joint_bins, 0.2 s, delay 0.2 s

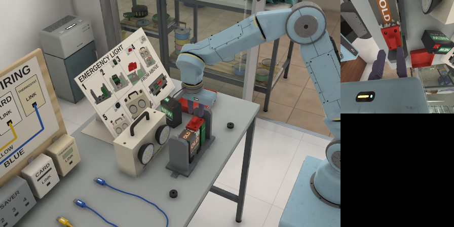R joints 15 27 33 98 -36 70 94, 551 78 174, 0 1 -100, 100 0 0, 26. Torso joints 457. Camera 115 893 928, 42 -65 -64, -86 -51 -4

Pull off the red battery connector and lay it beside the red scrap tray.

127 131 127 133 128 119 133 93 128
